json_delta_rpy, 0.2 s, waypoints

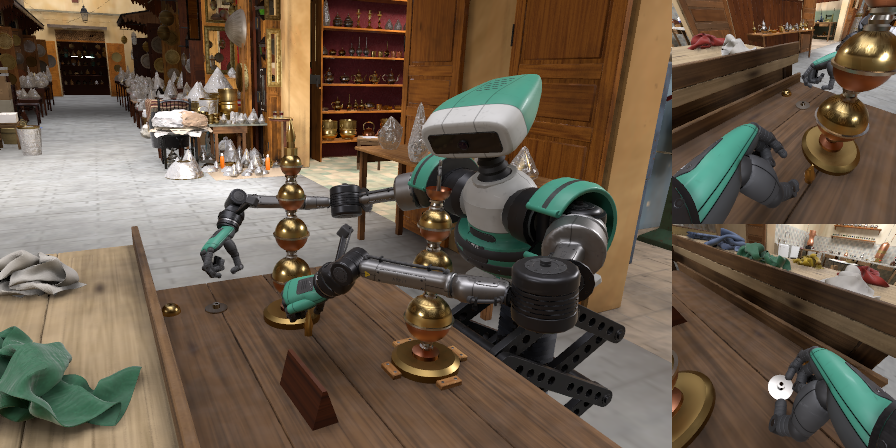R 691 -326 72, -15 43 -89, 93 37 2, 17, tips 17 24 106, 17 69 107, 6 43 74, -10 40 66, -21 39 60. L 586 -48 90, -29 -49 -82, -86 50 1, 21, tips 15 -21 125, 15 -72 125, 6 -43 74, -10 -40 66, -21 -39 60. Base. Camera 950 877 578, -41 -87 -29, -91 42 2

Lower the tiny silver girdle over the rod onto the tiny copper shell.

{"right": {"position": {"x": 30.3, "y": 6.0, "z": -27.6}, "rotation": {"roll": -0.3, "pitch": -0.7, "yaw": -1.5}, "thumb": {"thumb_x": 0.0, "thumb_y": -0.2, "thumb_z": 0.1}, "index": {"index_x": -0.8, "index_y": 0.0, "index_z": 0.3}, "middle": {"middle_x": 0.0, "middle_y": -0.2, "middle_z": 0.2}, "ring": {"ring_x": -0.4, "ring_y": 0.1, "ring_z": 0.2}, "little": {"little_x": 0.5, "little_y": -0.7, "little_z": -0.5}}, "left": {"position": {"x": -0.1, "y": 0.0, "z": 0.0}, "rotation": {"roll": -0.1, "pitch": 0.0, "yaw": 0.0}, "thumb": {"thumb_x": 0.1, "thumb_y": 0.1, "thumb_z": 0.0}, "index": {"index_x": -0.2, "index_y": 0.7, "index_z": 0.1}, "middle": {"middle_x": -0.8, "middle_y": 0.0, "middle_z": 0.2}, "ring": {"ring_x": -0.1, "ring_y": -0.3, "ring_z": -0.6}, "little": {"little_x": 0.2, "little_y": 0.0, "little_z": 0.1}}, "base": {"forward": 0.1, "left": 0.1, "turn_left": 0.0}}
